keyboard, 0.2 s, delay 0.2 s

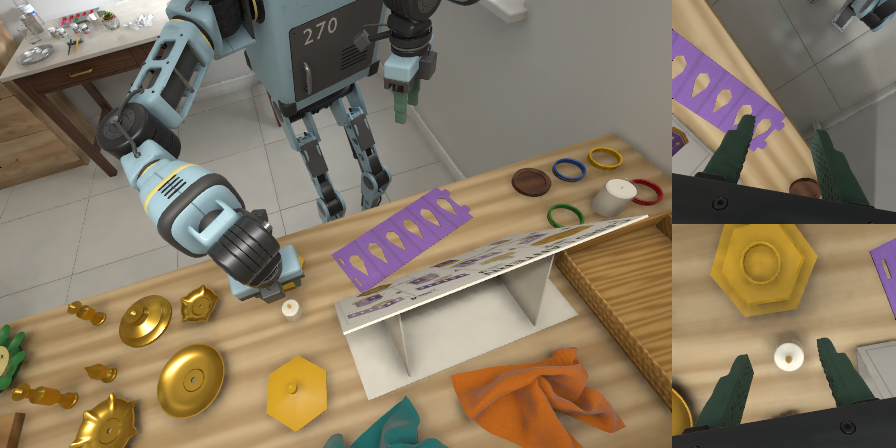R -183 561 262, -7 98 19, 94 0 34, 58. L 86 426 573, 0 100 1, 50 -1 87, 50. Base. Camera 659, -11 81 57, 99 13 0

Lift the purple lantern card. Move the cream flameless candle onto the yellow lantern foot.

R> d3 f3 s4 L> a4 f35 s22 q13
